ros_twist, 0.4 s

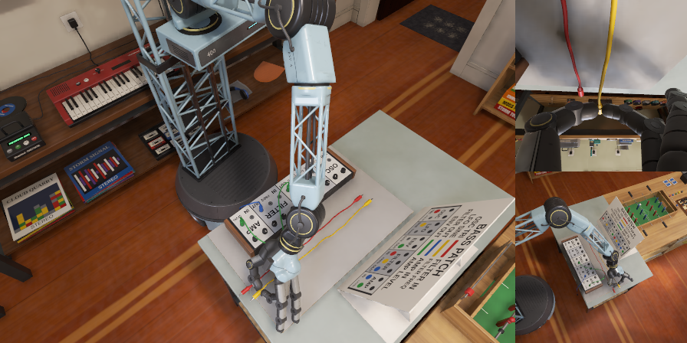R 747 -470 859, -4 -61 -79, 99 -11 4, 4, tips 0 -16 159, 30 112 167, 0 11 161, -30 105 171. Base. Camera 941 -617 1787, -42 39 -82, 74 67 -6

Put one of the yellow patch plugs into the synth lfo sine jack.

twist: {linear: {x: 0.000, y: 0.000, z: 0.003}, angular: {x: 0.00, y: 0.00, z: 0.00}}
gripper: {position: 0.000}
thumb: {thumb_x: 0.000, thumb_y: 0.005, thumb_z: -0.002}
index: {index_x: 0.000, index_y: -0.023, index_z: 0.015}
middle: {middle_x: 0.000, middle_y: -0.008, middle_z: -0.005}
ring: {ring_x: 0.000, ring_y: -0.017, ring_z: 0.007}
cmd_vel: {linear: {x: 0.000, y: 0.000}, angular: {z: 0.000}}
